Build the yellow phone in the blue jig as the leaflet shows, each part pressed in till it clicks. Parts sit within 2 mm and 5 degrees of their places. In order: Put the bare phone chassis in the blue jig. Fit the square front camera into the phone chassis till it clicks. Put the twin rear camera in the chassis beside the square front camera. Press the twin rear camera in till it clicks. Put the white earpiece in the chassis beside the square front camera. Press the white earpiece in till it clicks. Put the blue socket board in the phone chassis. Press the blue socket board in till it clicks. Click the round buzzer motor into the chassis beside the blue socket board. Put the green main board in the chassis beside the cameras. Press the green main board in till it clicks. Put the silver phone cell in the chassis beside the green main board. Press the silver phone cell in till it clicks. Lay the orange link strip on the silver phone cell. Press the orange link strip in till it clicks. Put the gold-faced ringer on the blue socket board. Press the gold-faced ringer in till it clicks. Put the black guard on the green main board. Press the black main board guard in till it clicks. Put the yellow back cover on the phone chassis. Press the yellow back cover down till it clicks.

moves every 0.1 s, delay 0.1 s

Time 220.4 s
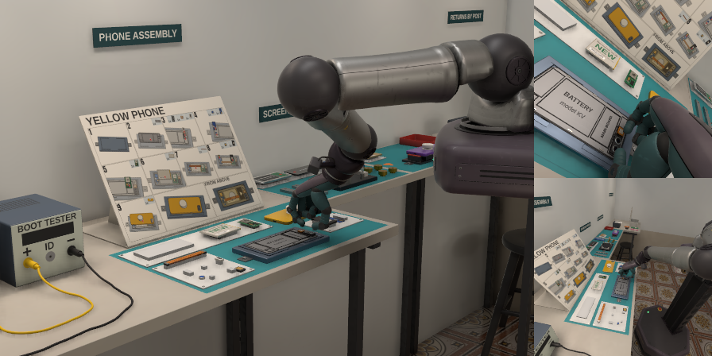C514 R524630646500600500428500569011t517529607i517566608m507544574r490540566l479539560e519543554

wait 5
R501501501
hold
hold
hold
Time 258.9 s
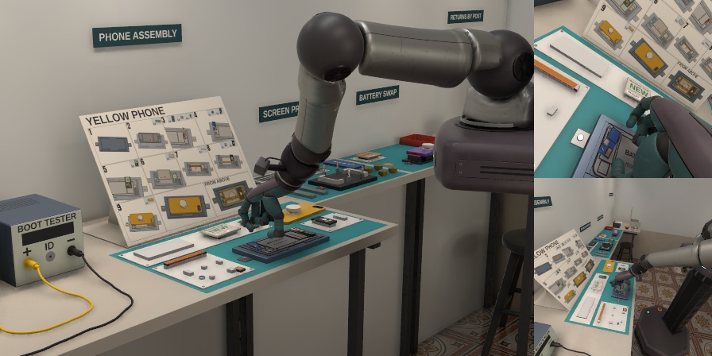C514 R498628626495600496430500571026t516518607i516575608m507543574r490540566l478539559e526525540

R497502498502457500500t501509500i501488500
R497502497502455500500i500495500
R498503497502454500500t500503500i500496500
R498503498502455500500t500499500
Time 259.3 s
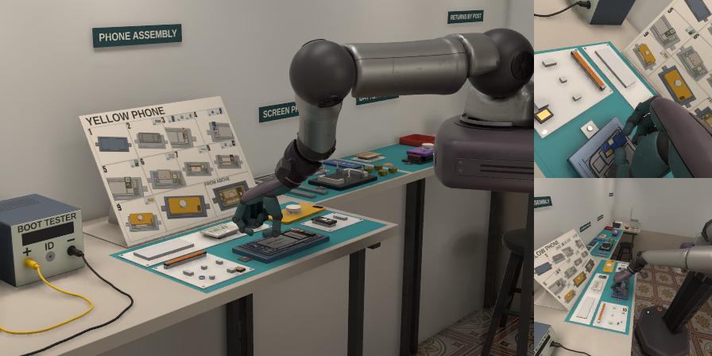C514 R497628626498600497406499534009t517529607i518563608m507543574r490540566l478539559e523536543

R498503498502455500500t500497499i501495499m500500498r500500498l500500499
R498503498502455500500t500503500i500499500m500501500r499500500l501500500e492530529
R498503498502454500500t500502499i500499499
R498503498501454500500t500504499i500498499m500500498r500500498l500500498e495529527
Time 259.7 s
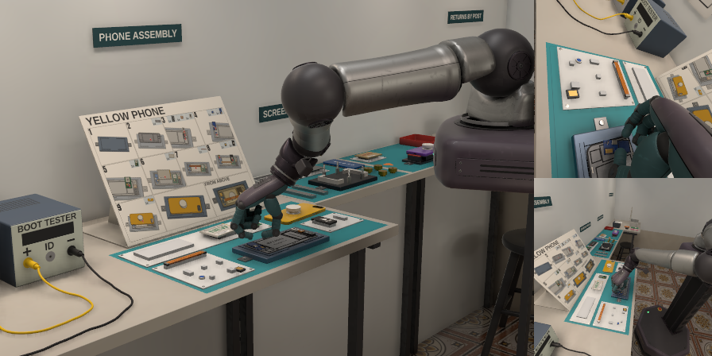C514 R495629625499600499401499485007t517530606i518560608m507544574r490540566l479539559e520545551

R498503498501457500500t500499500i500500499m499500500r501500500l500500501
R499503498501469500500t500502499i500498499m500500499r500500499l500500499
R500501499500482500500t500501501i499502501m500500502r500500502l500500501
R501500500r500500501
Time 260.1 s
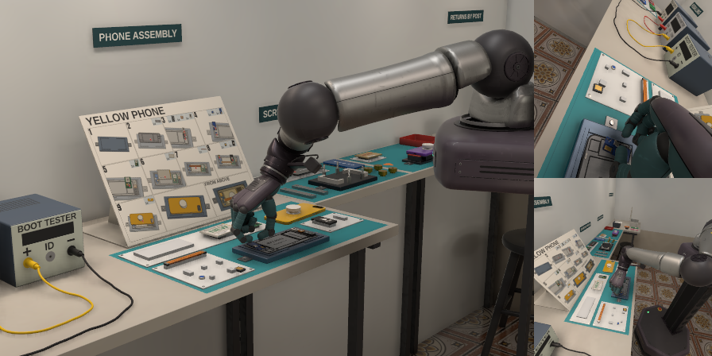C514 R495631624500600500416500445004t517532606i518559607m506544573r490540565l479539559e519553558

Rr500500501
Ri500501500
hold
R501500500
R500505500
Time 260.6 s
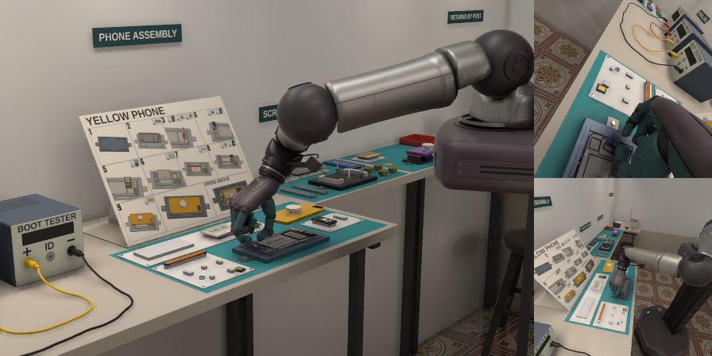C514 R495631624500600500419500442005t517533607i518561608m506544574r490540566l478539559e519554560

R500510499
R500510499
hold
hold
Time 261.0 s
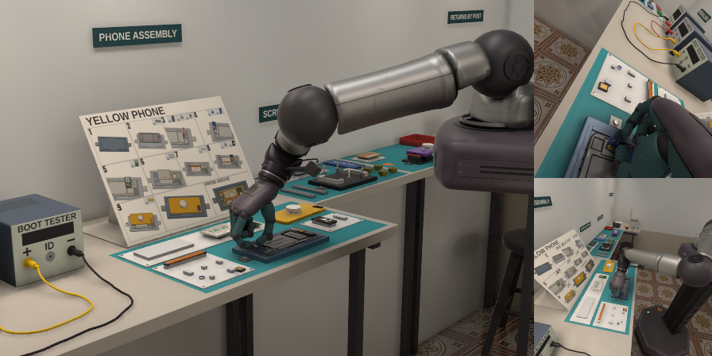C514 R494633624500600500418500442005t517533607i518561608m506544574r490540566l478539559e519555560

hold
Rt500505500i500495500
hold
hold
Ri500495500
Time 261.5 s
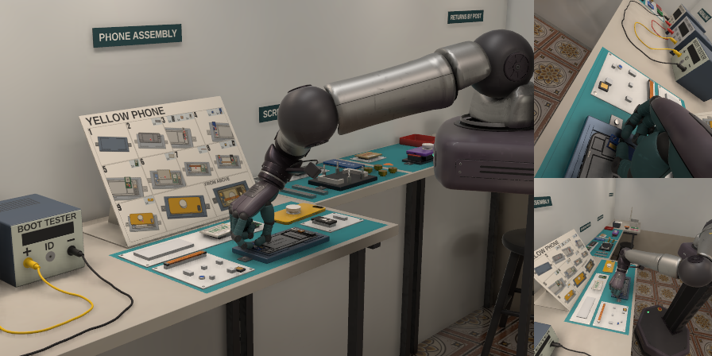C514 R494633624500600500418500442000t517537606i518557608m506544574r490540566l478539559e519555560

hold
Rt500497500i500499500
Rt501500498i501498498m500500498r500500498l501500499
Rt501502498i501497498m500500497r500500497l501500497
Rt501504498i501496498m500500497
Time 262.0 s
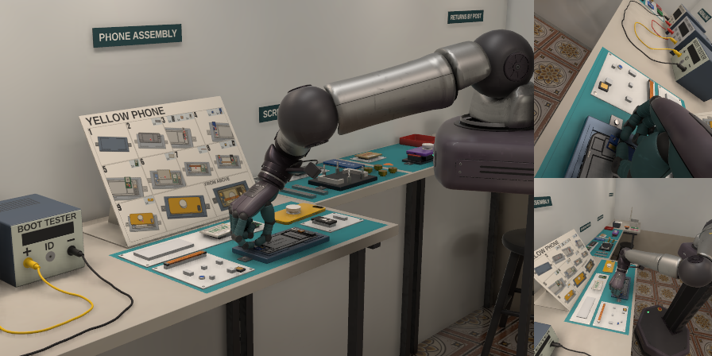C514 R494634624500600500418500442000t518536606i519555608m507544573r490540565l479539559e519555560

Rt500503499m500500497r500500497l501500497
Rm500500497r500500497
Rm500500497l500500498
Rm500500497r500500497l500500498
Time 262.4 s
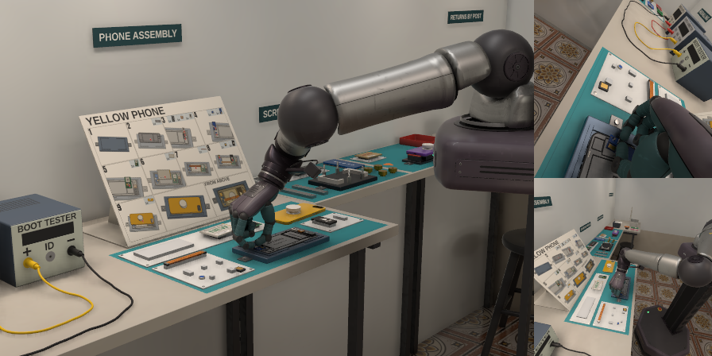C514 R494633624500600500418500442000t518536606i519554608m507544569r490540561l479539555e519555560

Rm500500497l500501498
hold
Rm500501498r500501499l500501499
hold
R501499501
R501498501m500500499r499501499l500501499
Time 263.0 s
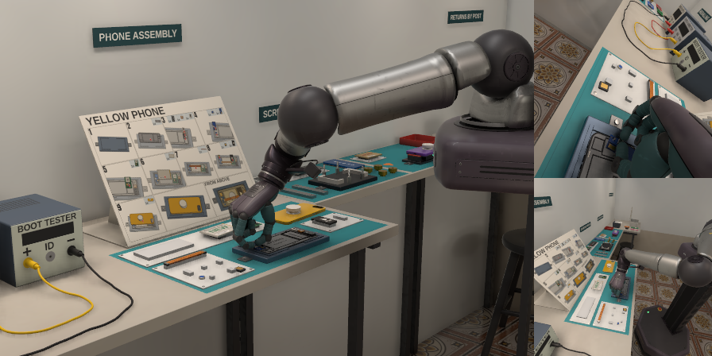C514 R494633624500600500418500442000t518536606i519554608m507544565r490541559l479540553e519555560

R501497501
R503497500500495500500
R504498500500490500500
R505500500500486500500e497497510
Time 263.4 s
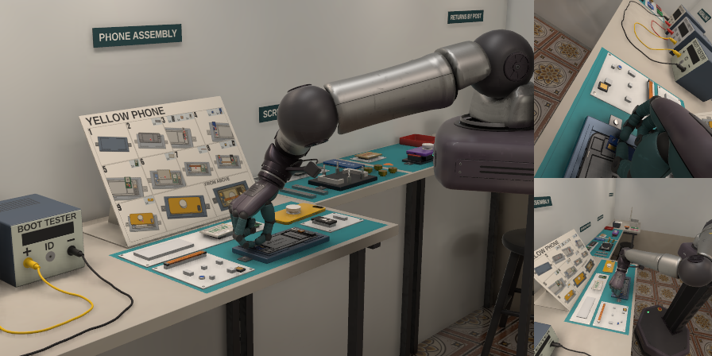C514 R494633624500600500419500442000t518536606i519554608m507544564r490542558l478541552e519555560

R505500501500485500500e496495512
R504500501500489500500e497496509
hold
hold
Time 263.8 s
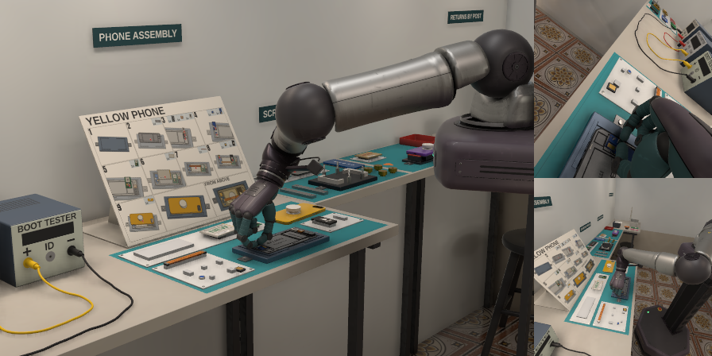C514 R495633624500600500428500430000t518536606i519554608m507544564r490542558l478541552e518554563

R502499501500499500500
hold
hold
hold
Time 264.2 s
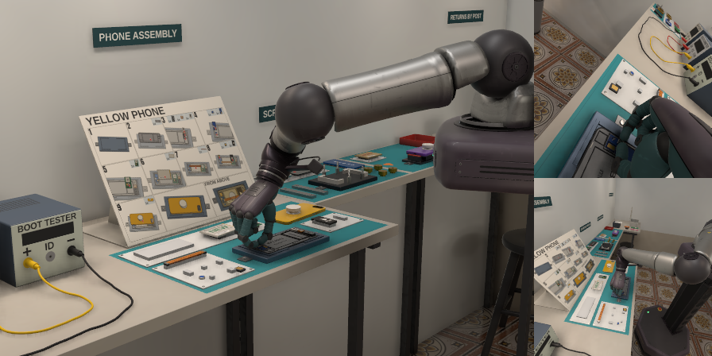C514 R496633624500600500430500429000t518536606i519554608m507544564r490542558l478541552e518554563

R501501501497497497500
R500502500495494495500e497498514
R500502501495494495500
hold
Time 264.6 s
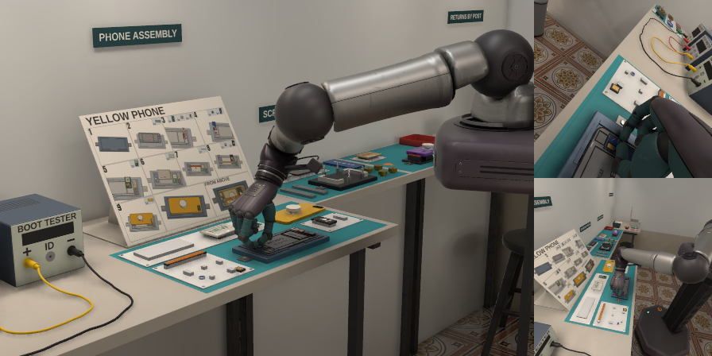C514 R496633624503600498432500427000t518536606i519554607m507544564r490542558l478541552e518554565

hold
R501501500
hold
Rt500505498r500501500
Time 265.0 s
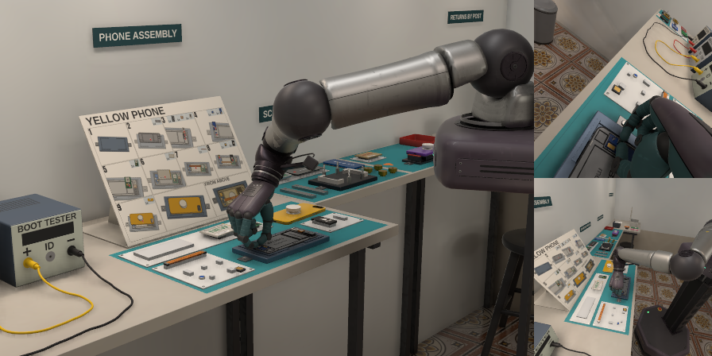C514 R496633623505600496434500425000t518536606i519554607m507544564r490542558l478541552e517554567

Rt500503499i500498499
Rt500501500i500499500r500500499
Rt500499500i500501500r500499500
Rt500497500i500503500
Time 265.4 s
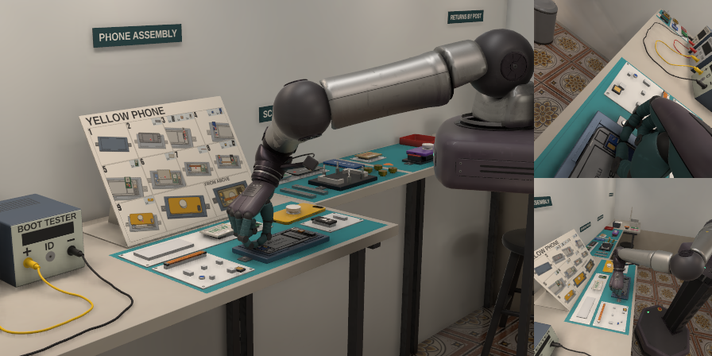C514 R496633623505600495434500425000t518536606i519554607m507544564r490542557l478541552e517554567

hold
hold
hold
Rt500498501
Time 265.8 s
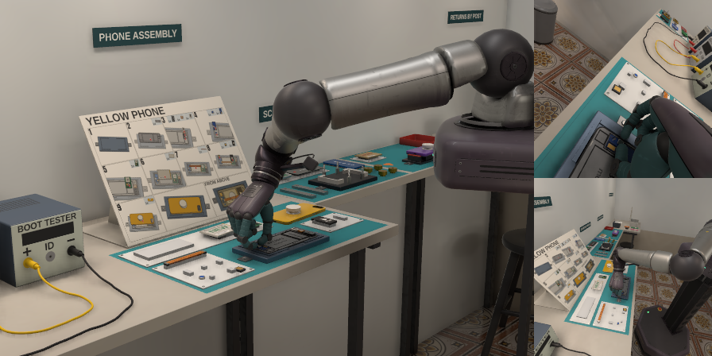C514 R496634623505600496434500425002t518534606i519557607m507544564r490541558l478541552e517554567

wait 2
R501496501
R501493501500501500500
R502490502500510500500i500501500m500500501
R503489502501520500500t500502500i499502500m500499505r500499504l501498503
R503490502501531500500i499502500m500500506
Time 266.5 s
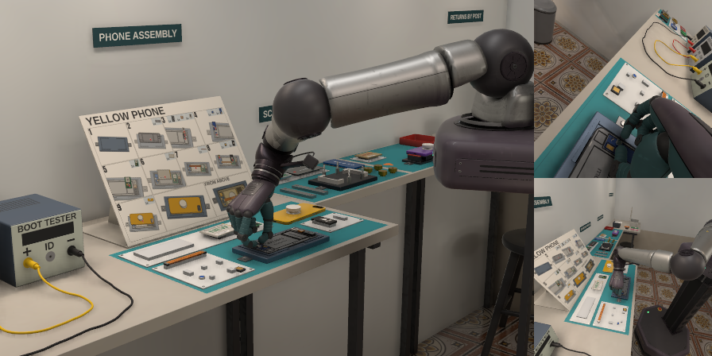C514 R496632624506600496433500426004t518532606i519557607m507544564r490541558l478541552e517553567

R504492502502538500500m500500506l500499505e501477480
R504494503502542500500m500500505r500500502l500499504e503478476
R504496503502543500500r500500502l500500504e505479472
R504496503502544500500r500500502l500500502e507478470
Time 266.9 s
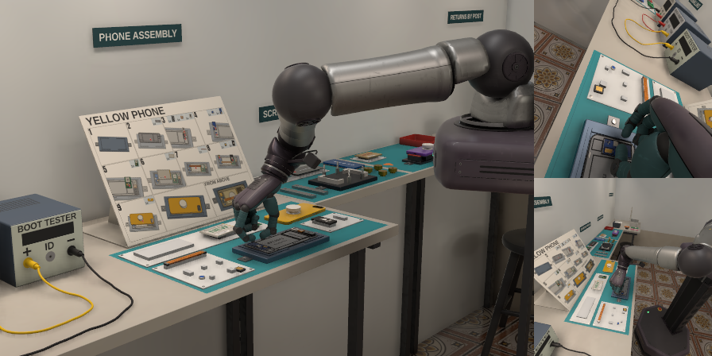C514 R496630624504600495411501455003t518534606i518559608m507544572r490540562l478539557e517546561

R504496503502544500500m500500501r500500502l500500502e509478467
R504497503503544500500r500500502
R504497503503544500500r500500502
R504497503503544500500
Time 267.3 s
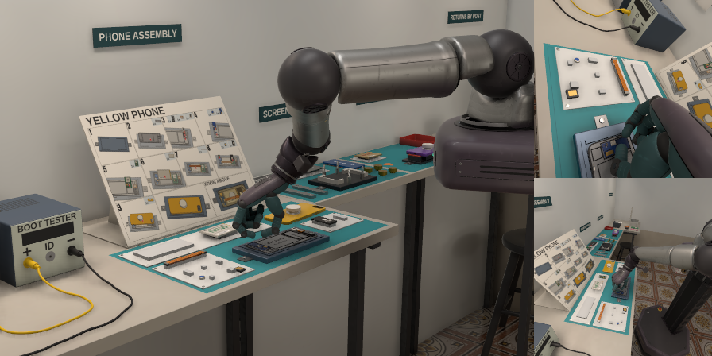C514 R497629625502600496400502501003t518534606i518559608m507543574r490540565l478539560e519539552

R504497503503544500500
R504497503503544500500
R503497502503542501500
R503498501502531500500
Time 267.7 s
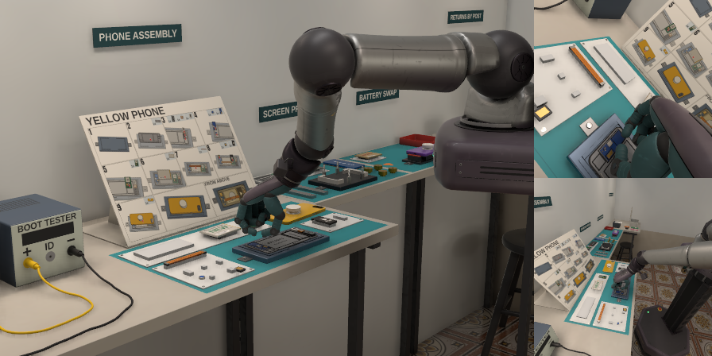C514 R498628626501600498412502547003t518534606i518559608m507543574r490540566l478539560e524530543

R502498501502518500500
hold
hold
hold
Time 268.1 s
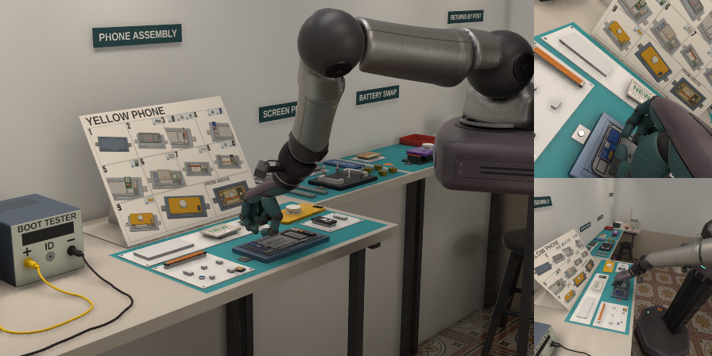C514 R498628626500600500428500569003t518534606i518559608m507543574r490540566l478539560e526524539

hold
Ri500501501
Rt512506502i499508505m499500505r500500502
Rt534521499i496538511m498511532r500500517l500500504
Rt544537489i501565501m496554551r496527548l497508529
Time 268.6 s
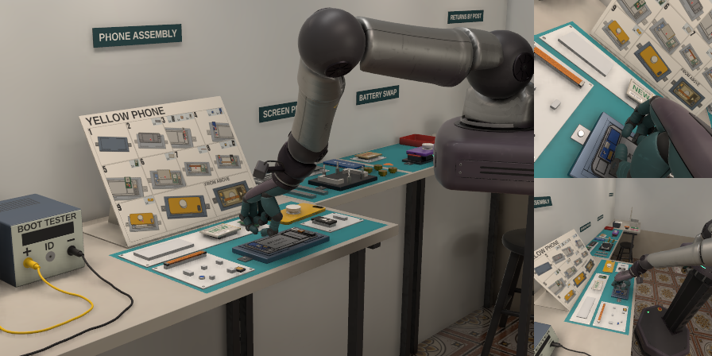C514 R498628626500600500428500569003t520535607i518562609m506543575r490540566l478539560e526524539

Rt534549475i506566487m497597529r493579546l487543544
Rt508550468i508545479m500597494r493598515l479573526
Rt493536475i508520486r496576483l483572496
Rt487520487i505504497m502511492r500523488l494534489
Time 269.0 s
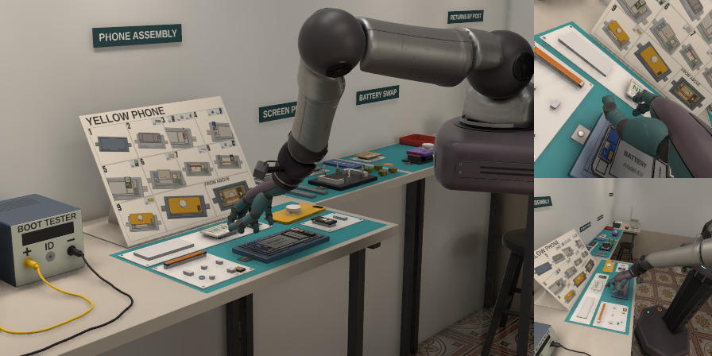C514 R498628626500600500428500569035t568585587i521636604m503634618r483610620l465578606e526524539

Rt491504499i500488511m500491506r501503497l500511492
Rt496487509i492460526m499457519r501475514l502494504
Rt492471513i491431526m500414501r504433510l506465512
Rt482458509i495423513m502410465r506410476l515431494
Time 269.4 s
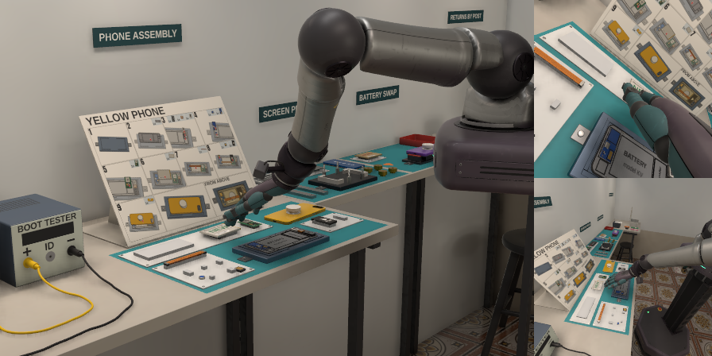C514 R498628626500600500428500569015t554601578i522627613m504634617r483631609l460614593e526524539

Rt471457497i499449501m502442454r506433450l516434467
Rt476468493m502482468r503472456l505461461
Rt485482495i500496499l505491475
Rt492493498i500499500m500499494r500499493l504500492
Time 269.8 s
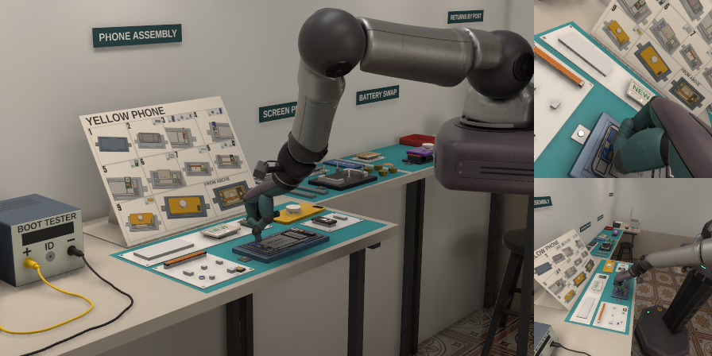C514 R498628626500600500428500569000t530552583i517550625m506544581r490541573l474538571e526524539

R501500501t497498499i500497499m500500495r500500496l502500495
R501502501t498499499l501500496
R501503501
R501506501
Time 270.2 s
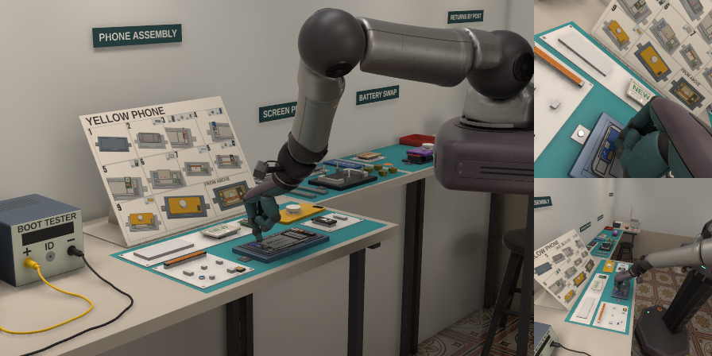C514 R498628626500600500428500569000t522545580i517548625m506543575r490540567l478538561e526524539

R501508501
R501511501
R501514500i500499500
R502517499
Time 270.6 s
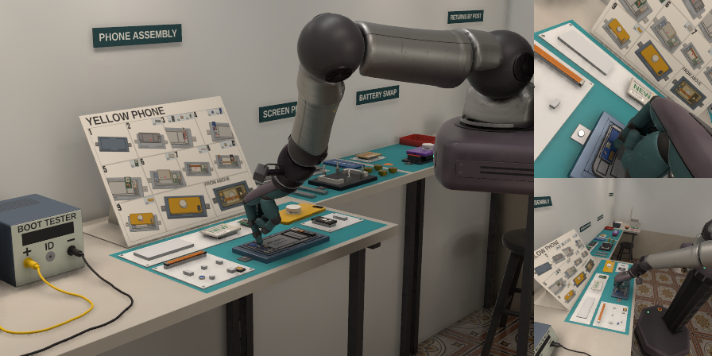C514 R498629627500600501428500569000t521545580i517546624m506543575r490540566l478538560e526526539

R502519498i500502501
hold
R503518497
Ri499506502
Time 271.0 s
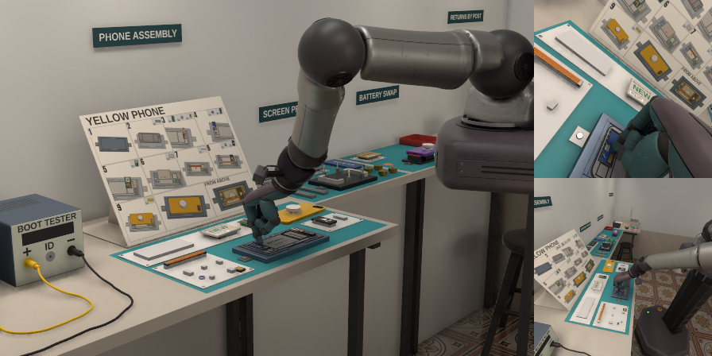C514 R497630628499600501428498570000t521544580i518542622m506543575r490540566l478538560e526528539

R504516496i499507503
R504507496
R504497496i498508503
R503487497i498510503
R502479498i498509503
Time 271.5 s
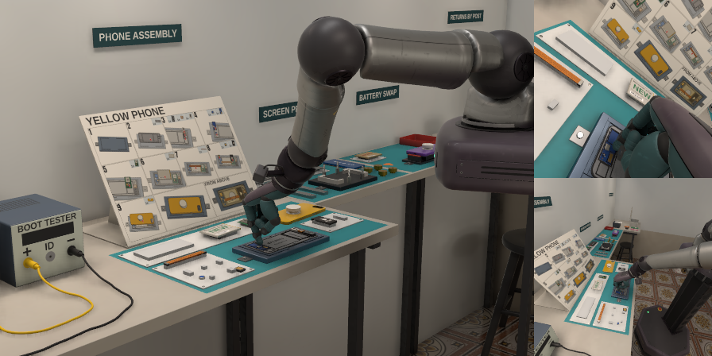C514 R498630627499600500428499569000t521544580i518545623m506543575r490540566l478538560e526527539

R501479500
Ri499500500
R502493501i501497499
Ri501496499
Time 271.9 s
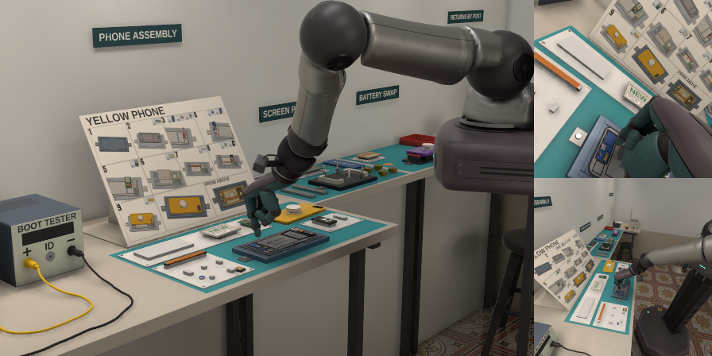C514 R498624626500600500428500569000t521544580i516552626m506543575r490540566l478538560e527521539

hold
hold
hold
Rt500500508i499508502
Rt498491529i497527504
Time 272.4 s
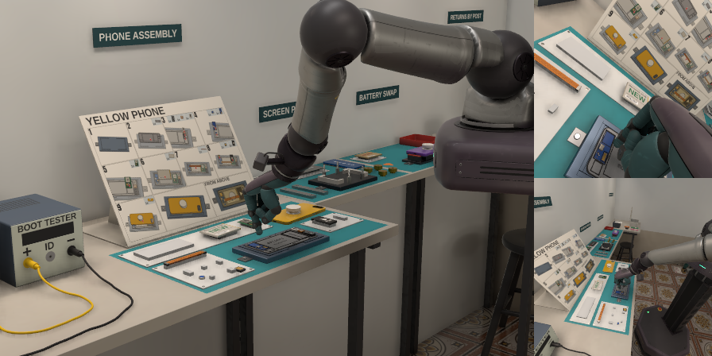C514 R498624627500600500428500569000t521544580i517548625m506543575r490540566l478538560e527520539

Rt496467543i497545502
Rt495449533i499549497l501501500
Rt497455515i500534495
Rt499472500
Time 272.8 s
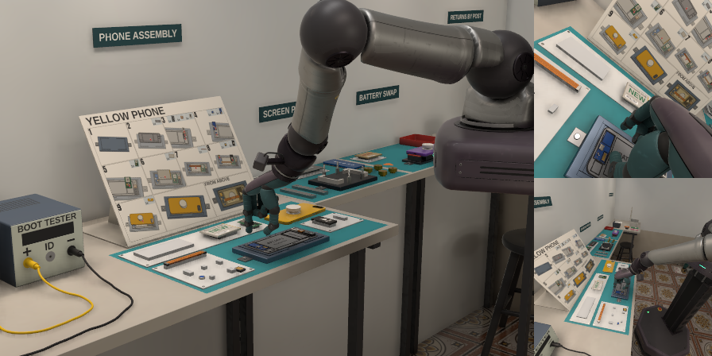C514 R498624627500600500428500569035t517516623i515589628m506543575r490540566l478539560e527520539

hold
hold
hold
R495500492500490500500t499510501i500494501
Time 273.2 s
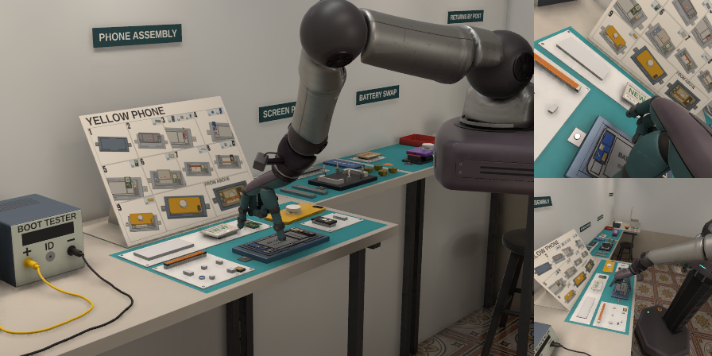C514 R498624627500600500428500569071t516488623i515605624m506543575r490540566l479539560e527520539

R488500484500480500500t499516500i500489501e501509495
R482500475500469500500t500515498i500486501e502516492
R478501471499463500500t500511492i500487493
R477501469499460501500t501512485i500487486
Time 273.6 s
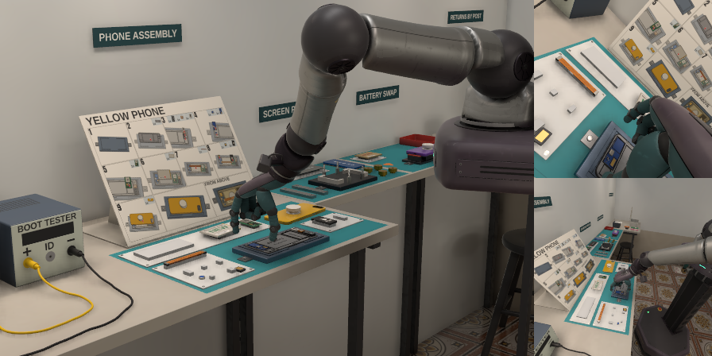C514 R494624622501600501415500552048t515505623i515592625m506543575r490540566l479539560e527523538

R476501467499459501500t501510486i501488484
R476502467500459501500t501511490i501490489
R476502467500459500500t501516496i501490496
R477503467500459500500i501491499
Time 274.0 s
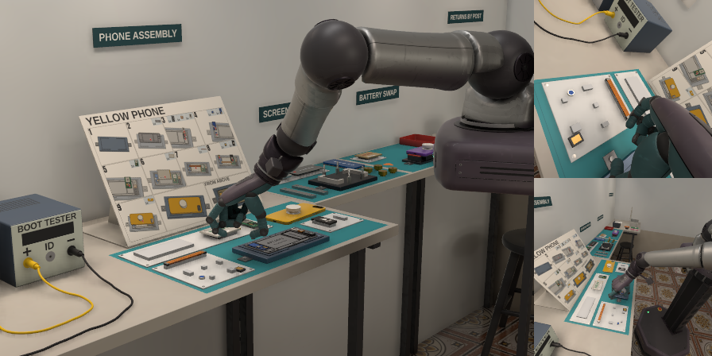C514 R486625611500600501401500511026t516519607i516575608m506543575r490540566l479539560e527528537

R476504468499459500500t500501499i500499499
R477506467499459500500t500498499i500498499m500500497r500500497l500500498e494517509
R476507467499459500500t501501500i501495500m500500499r500500499l501500500e494520509
R477509467499460500500t500501500i500496500l500500501
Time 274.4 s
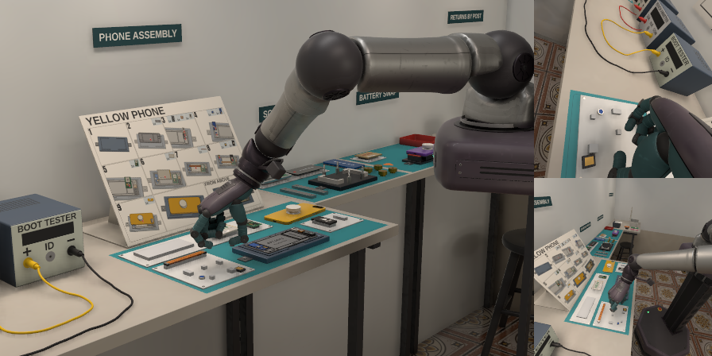C514 R478626601500600501406501467017t517525606i517570607m506543573r490540565l479539559e525532539

R478512469499462500500t500503500i500496500m500500502r500500501l500500501
R482516475499468500500t500500499i500499500m500500501
R487517482499477501500t500502499i500497499m500500498r500500498l500500498
R493513490500486501500t500499500i500499500m500501500r500500501l501500500
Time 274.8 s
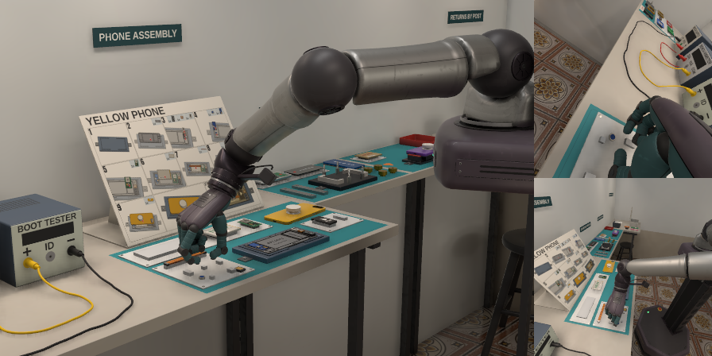C514 R472630591501600500426501433012t517528606i517566607m506543574r490540566l478539560e524538542

Rt500502500i500497499m500500499r500500499l501500499
Rt500500501i500499500m500500501r500500501l500500501
Rt500503499i500497499m500500499r500500499l500500499
Rt500501500i500499500m500500501r500500501l500500501
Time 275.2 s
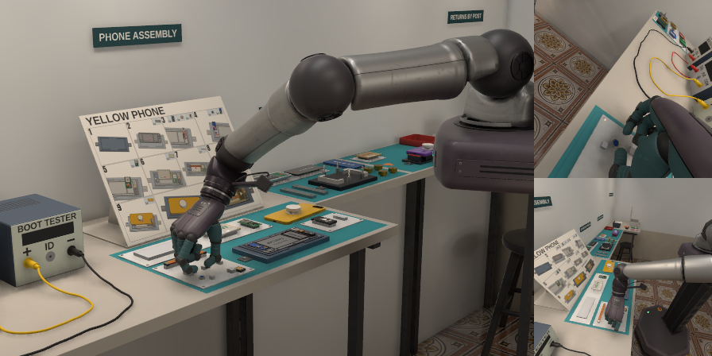C514 R470633589500600501432500427008t517530606i518563607m506543573r490540565l479539559e523541543

Ri500501501
R501500500
R501504499
R501508499e500508501
R500510499e500509501
R500510499e500508501
